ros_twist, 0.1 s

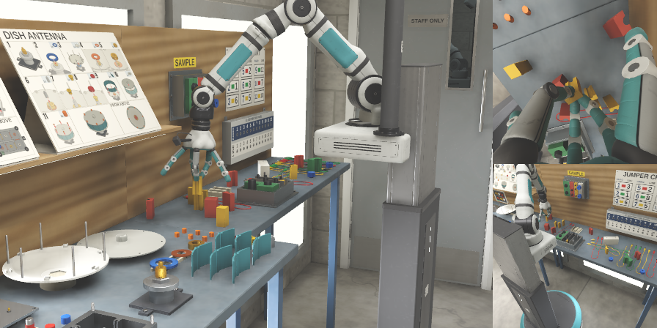R 511 334 132, 5 6 -100, 37 -93 -3, 10, tips 0 -14 147, 103 -34 137, 7 10 147, -7 10 146, -102 -33 138. Base. Camera -515 1938 540, 46 -87 -19, -88 -47 0

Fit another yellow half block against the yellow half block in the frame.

twist: {linear: {x: -0.065, y: -0.144, z: 0.058}, angular: {x: -0.01, y: 0.03, z: -0.03}}
gripper: {position: 0.000}
thumb: {thumb_x: 0.000, thumb_y: 0.000, thumb_z: 0.000}
index: {index_x: 0.000, index_y: 0.000, index_z: 0.000}
middle: {middle_x: 0.000, middle_y: 0.000, middle_z: 0.000}
ring: {ring_x: 0.000, ring_y: 0.000, ring_z: 0.000}
little: {little_x: 0.000, little_y: 0.000, little_z: 0.000}
cmd_vel: {linear: {x: 0.000, y: 0.000}, angular: {z: 0.00}}
